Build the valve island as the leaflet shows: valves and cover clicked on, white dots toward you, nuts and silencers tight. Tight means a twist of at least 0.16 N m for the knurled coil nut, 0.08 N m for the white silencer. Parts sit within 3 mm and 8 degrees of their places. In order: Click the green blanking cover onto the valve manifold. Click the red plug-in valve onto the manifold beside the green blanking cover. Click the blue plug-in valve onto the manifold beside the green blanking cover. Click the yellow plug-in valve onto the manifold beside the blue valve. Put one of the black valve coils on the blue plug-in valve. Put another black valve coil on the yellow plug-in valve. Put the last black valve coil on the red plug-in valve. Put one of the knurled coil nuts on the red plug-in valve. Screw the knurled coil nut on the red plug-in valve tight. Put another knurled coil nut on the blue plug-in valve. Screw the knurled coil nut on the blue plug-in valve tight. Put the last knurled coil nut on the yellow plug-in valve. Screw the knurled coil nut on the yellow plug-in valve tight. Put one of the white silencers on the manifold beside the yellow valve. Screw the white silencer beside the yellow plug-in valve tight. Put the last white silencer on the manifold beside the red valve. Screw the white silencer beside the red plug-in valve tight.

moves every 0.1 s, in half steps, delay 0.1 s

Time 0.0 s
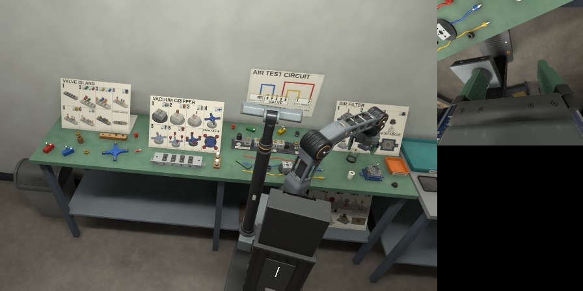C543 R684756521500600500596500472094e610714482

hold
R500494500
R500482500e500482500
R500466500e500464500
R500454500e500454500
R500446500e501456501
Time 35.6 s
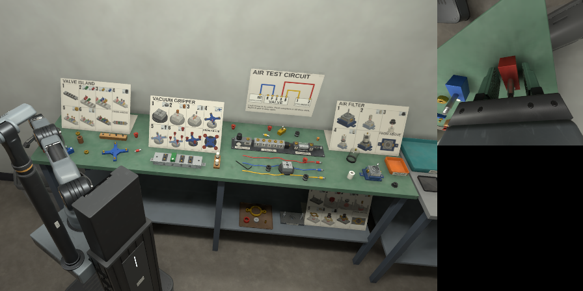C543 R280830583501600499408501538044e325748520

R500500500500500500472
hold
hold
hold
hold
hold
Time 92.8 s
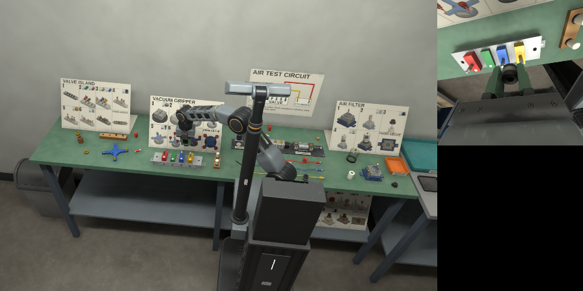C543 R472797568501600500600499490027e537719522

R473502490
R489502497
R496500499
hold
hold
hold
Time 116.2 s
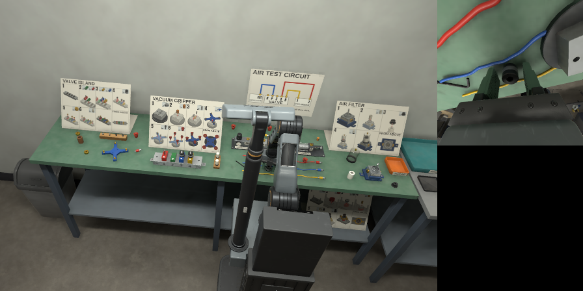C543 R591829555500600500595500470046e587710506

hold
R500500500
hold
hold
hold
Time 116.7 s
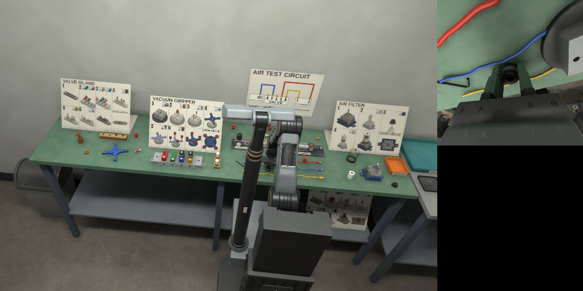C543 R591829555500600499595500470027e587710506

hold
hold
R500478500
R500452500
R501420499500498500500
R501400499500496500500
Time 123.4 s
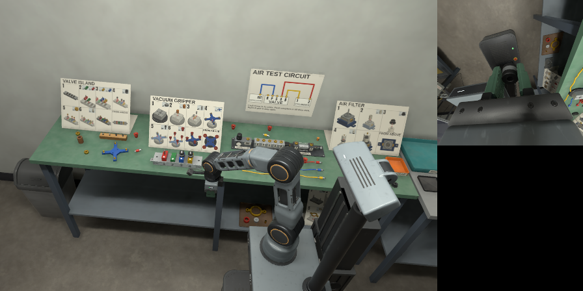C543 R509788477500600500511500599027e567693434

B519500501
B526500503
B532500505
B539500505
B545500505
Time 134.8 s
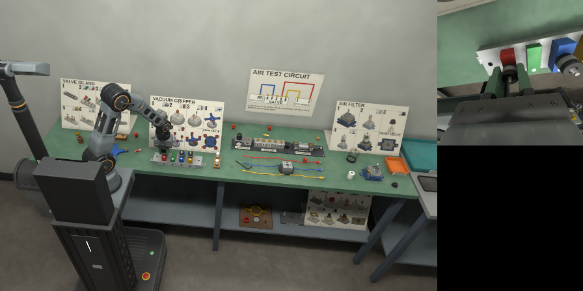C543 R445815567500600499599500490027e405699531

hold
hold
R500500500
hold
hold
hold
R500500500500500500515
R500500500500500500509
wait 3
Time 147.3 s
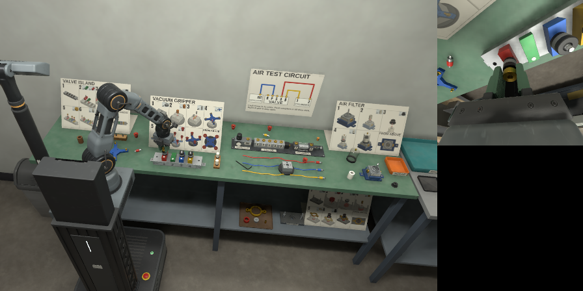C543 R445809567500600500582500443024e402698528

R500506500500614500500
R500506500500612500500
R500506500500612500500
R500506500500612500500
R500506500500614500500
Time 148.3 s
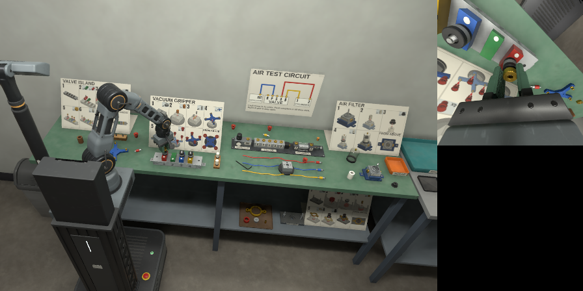C543 R445809567500600499414499450024e402698528

R501506501500614500500
R501504501500614500500
R501504501500612500500
R501504501500604500500
R501504501500568500500
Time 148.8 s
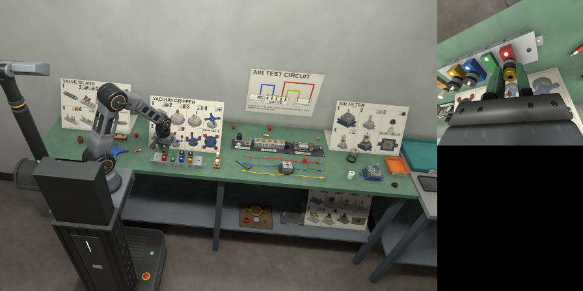C543 R445809567499600499410500544024e403698528

R501504501500528500500
hold
hold
R500500500
hold
hold
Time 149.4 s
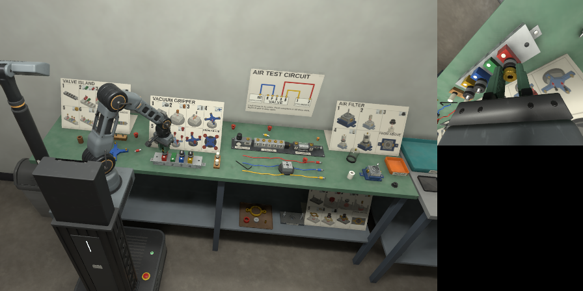C543 R445809567499600499416500555024e403698528

hold
R501500501500500500515
R501500501500500500507
hold
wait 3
R499500499500496500500
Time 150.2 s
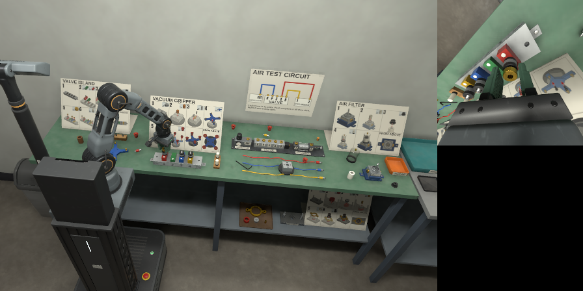C543 R445809567499600499416500555031e403698528

R500500500500460500500
R500500500501414499500
R499500501501386499500
R500500500500378500500
R500500500500378500500
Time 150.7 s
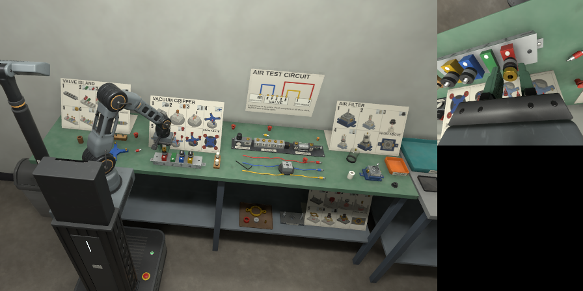C543 R445809567500600500400500496031e402698528

R500500500500378500500
R500500500500378500500
R500500500500378500500
R500500500499378501500
R500500500500378500500
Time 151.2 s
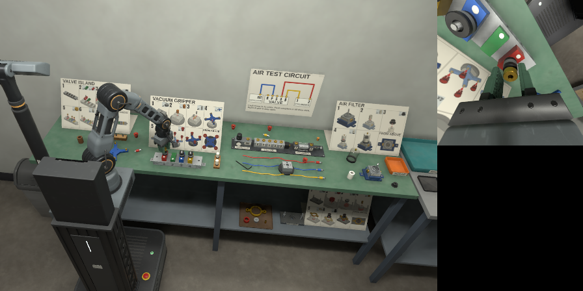C543 R445809567500600500459500409031e402698528

R500500500500376500500
R500500500500378500500
R500500500500378500500
R500500500500378500500
R500500500500378500500
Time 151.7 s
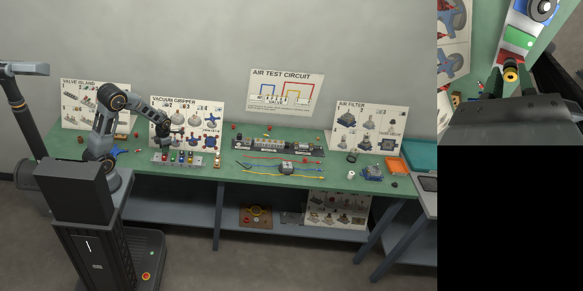C543 R445809567500600500563500423031e402698528

R500500500500378500500
R500500500500378500500
R500500500500378500500
R500500500500378500500
R500500500500376500500
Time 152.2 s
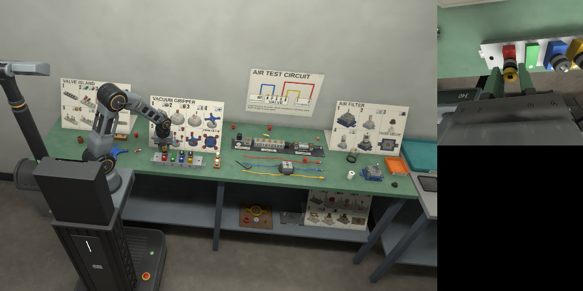C543 R445809567500600500598500522031e402698528

R500500500500376500500
R500500500500378500500
R500500500500378500500
R500500500500378500500
R500500500500378500500
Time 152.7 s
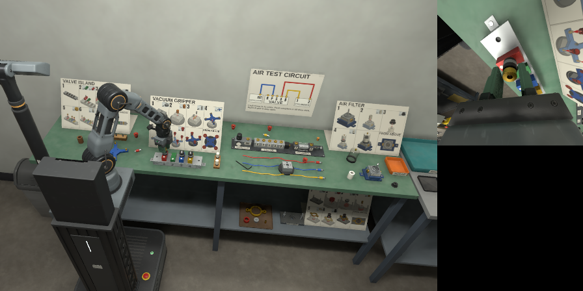C543 R445809567499600500534501594031e403698528

R500500500500380500483
R500500500500418500500
R500500500500464500500
hold
hold
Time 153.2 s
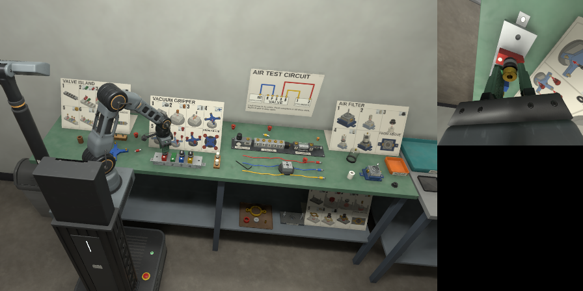C543 R445809567499600499455500589025e403698528

hold
hold
hold
R500500500500550500500
R500500500500600500500
R500500500500622500500
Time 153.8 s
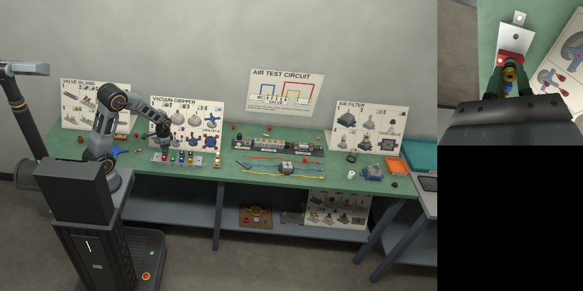C543 R445809567499600499488501599024e403698528

R500500500500622500500
R500500500499622499500
R499500501499622499500
R500500503500622500500
R500500503500622500500
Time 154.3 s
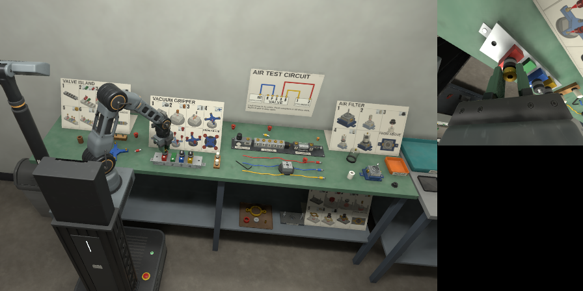C543 R445809567500600499583501556024e403698528

R501500501500622500500
R501500501500622500500
R501500501500622500500
R501500501500622500500
R501500501500622500500
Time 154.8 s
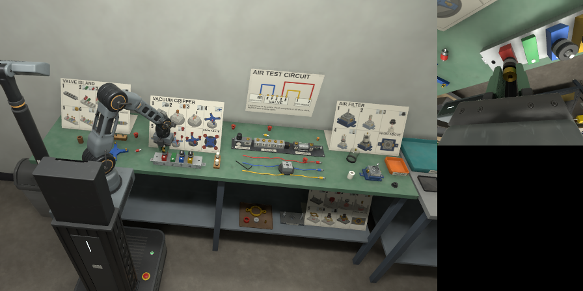C543 R445809567499600499587500451024e403698528

R501500501499622499500
R501500501499622499500
R501500501500622500500
R501500501500622500500
R501500501499622499500
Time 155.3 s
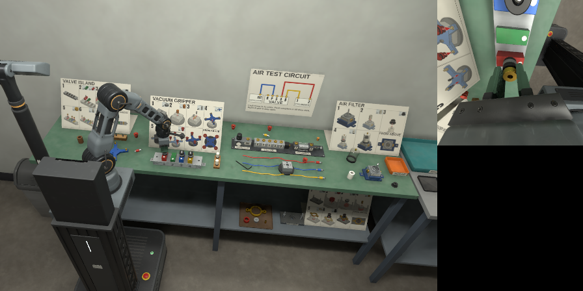C543 R445810567499600499495499400024e403698528

R501500501500622497500
R501500501500622497500
R501500501500624500500
R500500500500622500500
R500500500501622499500
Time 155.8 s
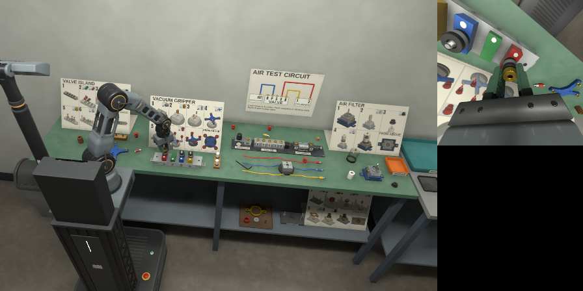C543 R445810567499600499409499459024e403698528

R500500500501622499500
R500500500500622500500
R500500500500614500515
R500500500500574500507
R500500500500530500500
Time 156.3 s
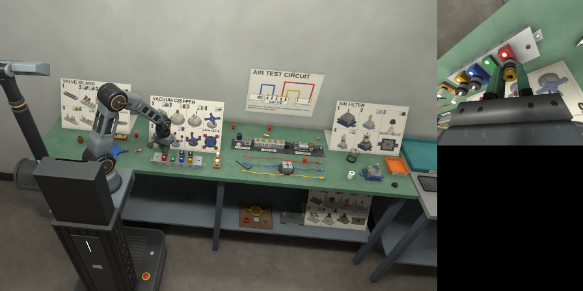C543 R445810567500600500415500552028e403698528

hold
hold
hold
hold
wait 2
R500500500500450500500
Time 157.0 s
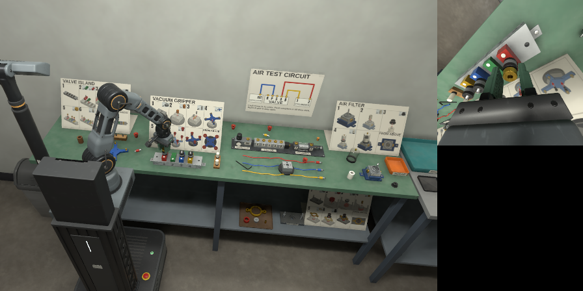C543 R445810567500600500416500554031e403698528

R500500500500402500500
R500500500500380500500
R500500500500378500500
R500500500500376500500
R500500500500376500500
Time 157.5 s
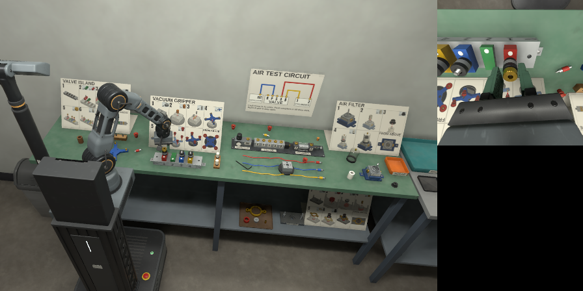C543 R445810567500600499405500469031e403698528

R500500500500378500500
R500500500500378500500
R500500500500378500500
R500500500500378500500
R500500500500378500500
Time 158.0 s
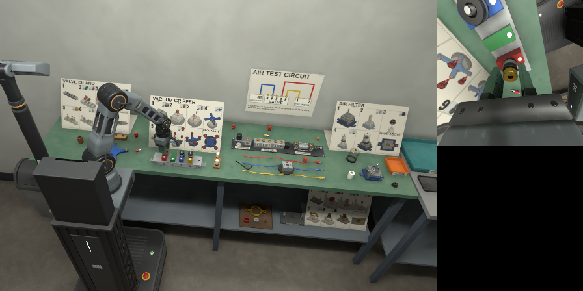C543 R445810567500600500486500401031e403698528

R500500500500378500500
R500498500500376500500
R500498500499376501500
R500500500499378501500
R500502500500378500500
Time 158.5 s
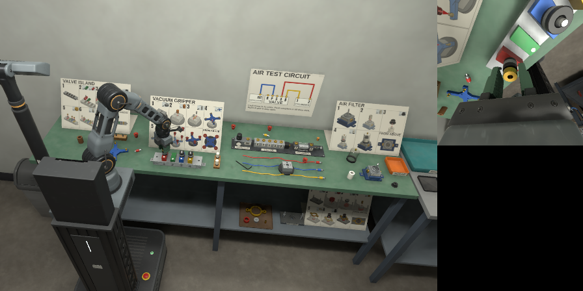C543 R445809567500600499582500443031e403698528

R500500500500378500500
R500500500500378500500
R500500500500378500500
R500500500500378500500
R500500500500378500500
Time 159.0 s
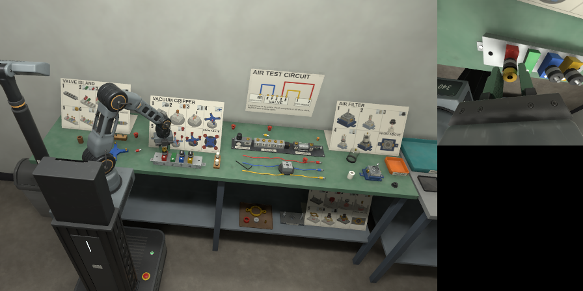C543 R445810567500600499588501548031e403698528

R500500500500378500500
R500500500500378500500
R500500500500378500500
R500500500500378500500
R500500500500386500483
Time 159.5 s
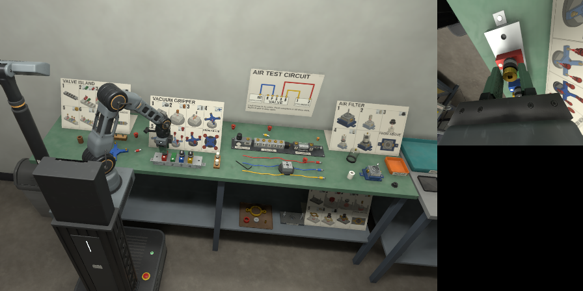C543 R445810567500600499496501600031e403698528

R500500500500426500500
hold
hold
R500500500500500500500
hold
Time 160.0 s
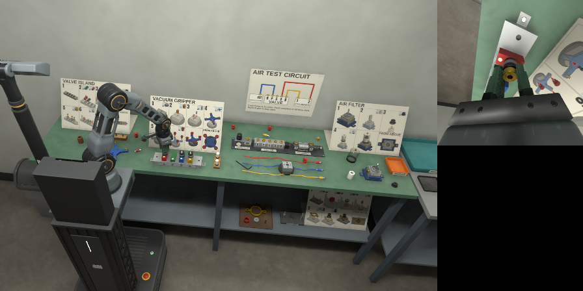C543 R445810567500600499454500589024e403698528

hold
hold
R500500500500550500500
R500500500500598500500
R500500500500620500500
R500500500500622500500
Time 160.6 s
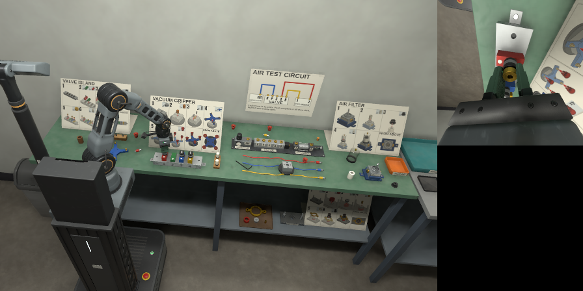C543 R445810567500600499486501599024e403698528

R500500500500622500500
R500500500500622500500
R499500501500622500500
R500500503500622500500
R501500501500622500500
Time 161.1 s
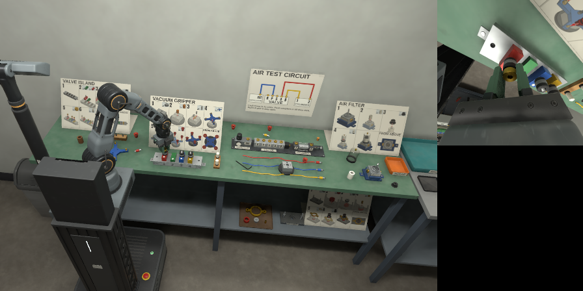C543 R445810567500600499588500548024e403698528

R501500501500624500500
R501500501500624500500
R501500501500622500500
R501500501500622500500
R501500501500622500500
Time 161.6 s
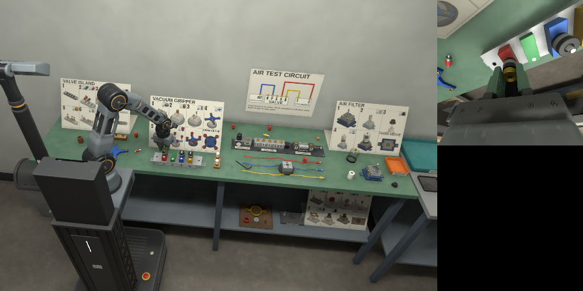C543 R445810567499600499582500443024e403698528

R501500501500622500500
R501500501499622499500
R501500501499622499500
R501500501501622499500
R501500501501624499500
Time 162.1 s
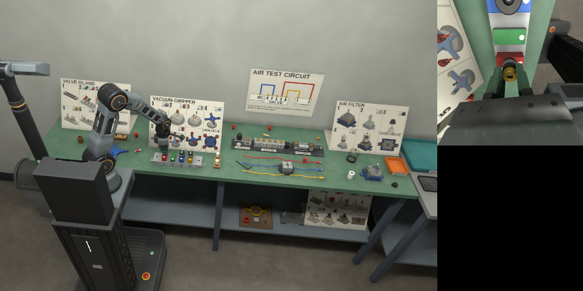C543 R445810567499600499485499401024e403698528

R501500501500624500500
R500500500500622500500
R500500500500622500500
R500500500499622499500
R500500500499622499500
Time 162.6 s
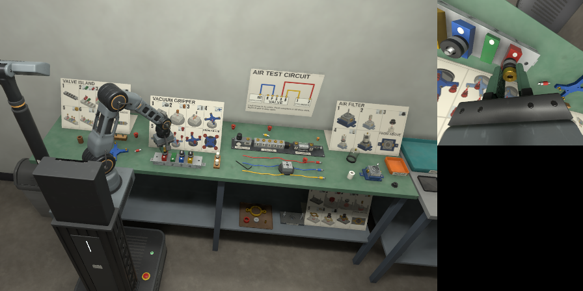C543 R445810567499600499405499469024e403698528

R500500500500622500500
R500500500500614500515
R500500500500574500507
hold
hold
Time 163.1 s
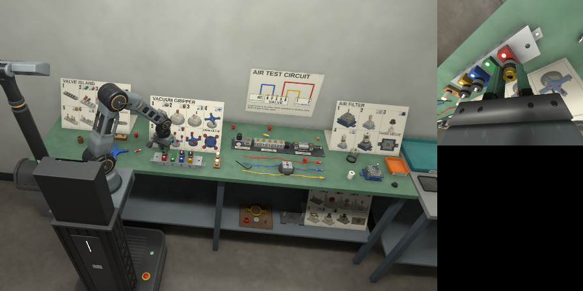C543 R445810567499600499415500553025e403698528

R500500500500500500500
hold
hold
hold
R500500500500450500500
R500498500500402500500
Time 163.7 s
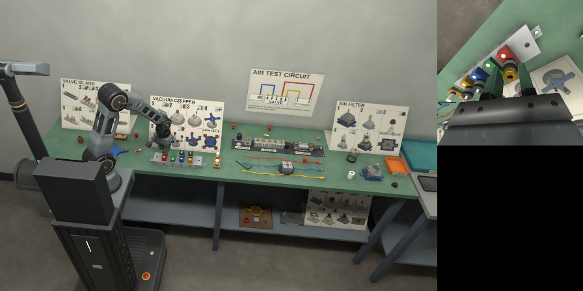C543 R445810567499600499410500543031e403698528

R500498500500378500500
R500500500500378500500
R500500500500378500500
R500500500500378500500
R500500500501376501500
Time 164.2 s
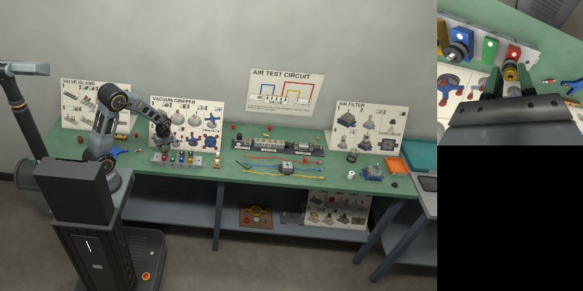C543 R445810567500600499421499439031e403698528

R500500500501376501500
R500500500500378500500
R500500500500378500500
R500500500500378500500
R500500500500378500500
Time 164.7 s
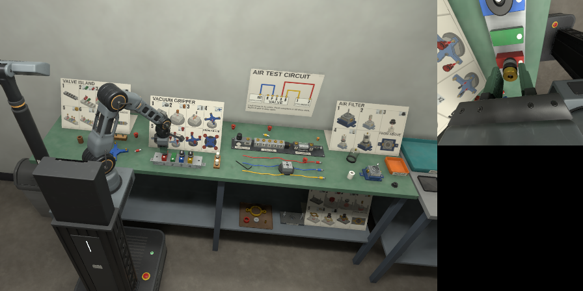C543 R445810567500600500519500402031e403698528

R500500500500378500500
R500500500500378500500
R500500500500378500500
R500500500500378500500
R500500500500378500500
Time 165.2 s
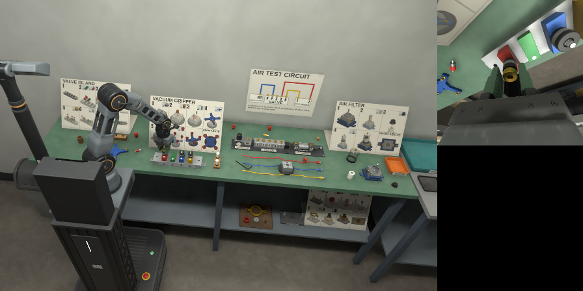C543 R445810567500600500593500463031e403698528

R500500500500378500500
R500500500500378500500
R500500500500376500500
R500500500500376500500
R500500500500378500500
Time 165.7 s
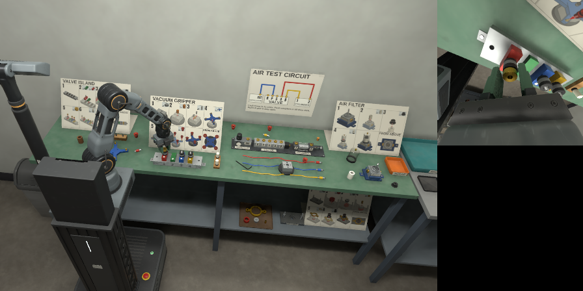C543 R445810567500600500566501575031e403698528

R500500500500378500500
R500500500500378500500
R500500500500378500500
R500500500500386500483
R500500500500426500500
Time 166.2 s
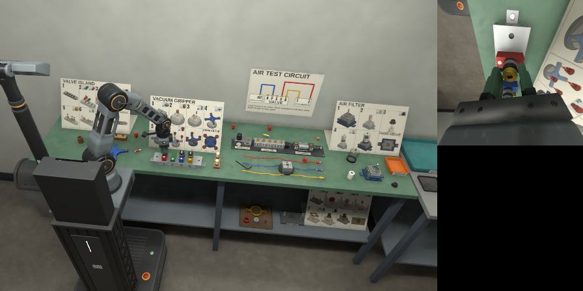C543 R445810567500600499465500594031e403698528

hold
R500500500500496500500
hold
hold
R500500500500550500500
R500500500500598500500
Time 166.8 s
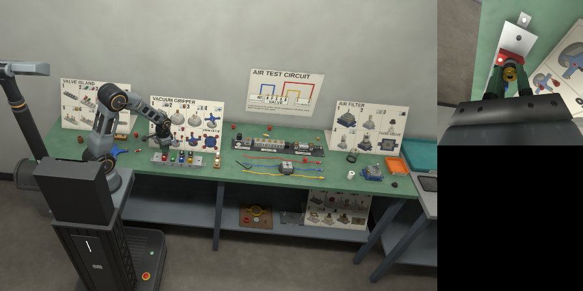C543 R445810567500600499465501594024e403698528

R500500500500620500500
R500500500500622500500
R500500500500622500500
R500500500500622500500
R500500500500624500500
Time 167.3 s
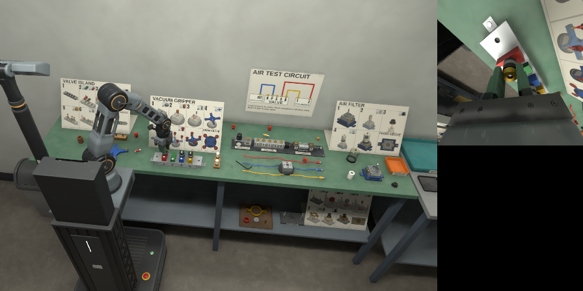C543 R445810567500600499567501574024e403698528

R500500500500624500500
R501500501500622500500
R501500501500622500500
R501500501500624500500
R501500501500622500500
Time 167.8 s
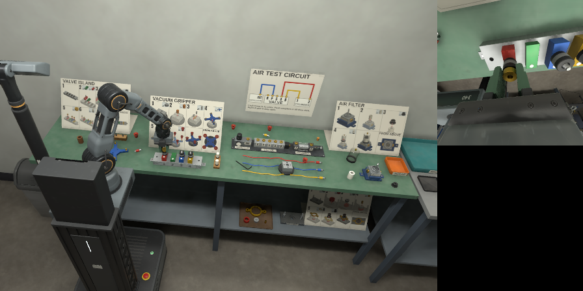C543 R445810567499600500596501472024e403698528

R501500501500622500500
R501500501499622499500
R501500501499624499500
R501500501500624500500
R501500501500622500500
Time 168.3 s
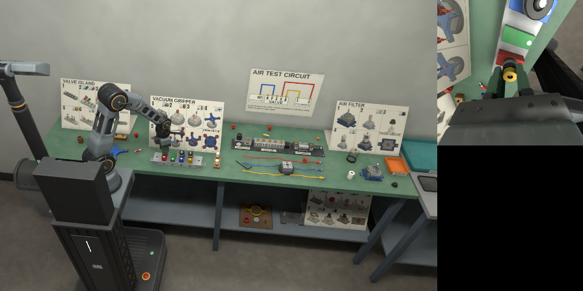C543 R445810567499600499518499402024e403698528

R501500501500622500500
R501500501500622497500
R500500500500622497500
R500500500500622500500
R500500500500622500500
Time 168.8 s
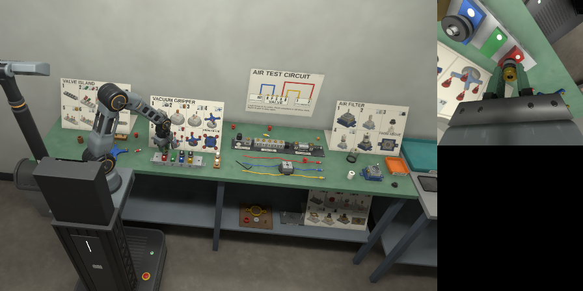C543 R445810567499600499421499439024e403698528

R500500500500624500500
R500500500501622499500
R500500500501622499500
R500500500500614500514
R500500500500574500507
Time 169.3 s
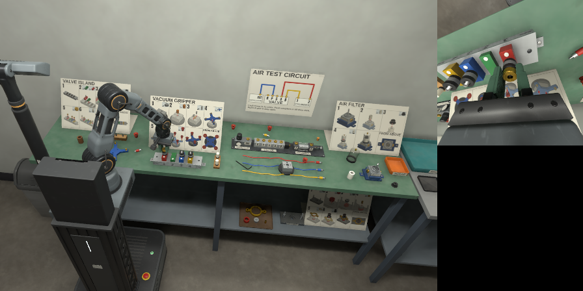C543 R445810567500600500406500533024e403698528

R500500500500530500500
hold
hold
hold
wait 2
R500500500500450500500
